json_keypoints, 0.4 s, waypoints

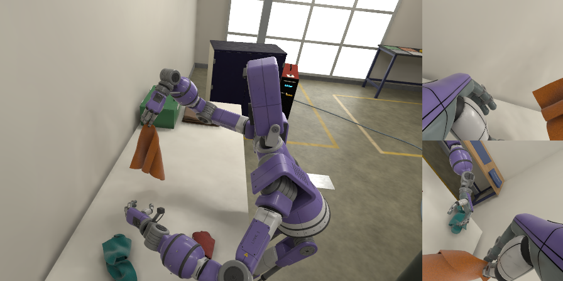R 587 -120 406, 41 3 -91, 5 100 6, 0, tips 15 37 125, 21 52 126, 2 49 125, -12 46 122. L 563 122 160, -1 -92 -39, -100 2 -3, 50, tips 15 -14 124, 21 -79 125, 4 -80 125, -13 -80 122. Base. Camera 318 872 991, -1 -84 -54, -99 -5 9
{"right": {"points": [537.5, -123.6, 515.3, 586.2, -129.7, 405.4, 587.2, -109.8, 406.5], "thumb": [15.2, 36.5, 125.1], "index": [20.8, 51.9, 126.1], "middle": [1.9, 48.6, 124.7], "ring": [-12.4, 46.4, 121.8]}, "left": {"points": [564.5, 232.3, 206.3, 528.2, 122.4, 159.0, 598.3, 120.7, 161.1], "thumb": [15.3, -14.4, 124.0], "index": [21.2, -79.4, 125.3], "middle": [3.8, -79.6, 125.3], "ring": [-12.6, -79.6, 121.8]}, "base": [0.0, 0.0, 0.000]}

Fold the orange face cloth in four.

{"right": {"points": [533.1, -124.6, 531.4, 583.3, -130.6, 422.1, 583.8, -110.6, 423.0], "thumb": [20.1, 75.5, 104.1], "index": [18.8, 26.9, 114.8], "middle": [4.6, 40.2, 119.8], "ring": [-12.4, 47.2, 121.8]}, "left": {"points": [563.9, 234.4, 202.1, 528.9, 121.6, 161.0, 599.3, 121.8, 160.9], "thumb": [15.4, -14.2, 124.0], "index": [21.1, -79.5, 125.3], "ring": [-12.6, -79.8, 121.8]}, "base": [-0.1, -0.1, 0.000]}
